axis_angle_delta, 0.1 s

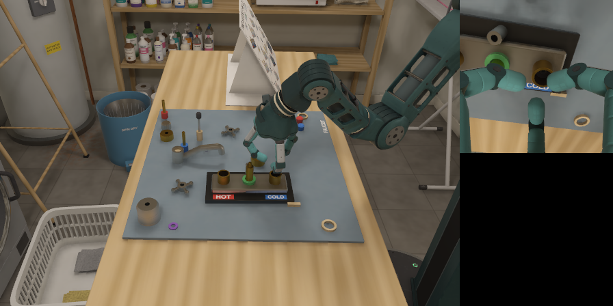R 476 239 84, 1 0 -100, -99 12 -1, 25, tips 0 -21 136, 18 11 136, -18 11 136. Base. Camera 390 1001 680, 19 -78 -60, -97 -25 1

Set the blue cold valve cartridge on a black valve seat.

position: 4.2 -1.5 1.8; rotation: 0.00 -0.24 -0.97 2.5; gripper: 1.8; thumb: 0.0 0.2 -0.1; index: -0.2 -0.2 -0.2; middle: 0.3 -0.2 -0.2
base: 0.0 0.0 0.0
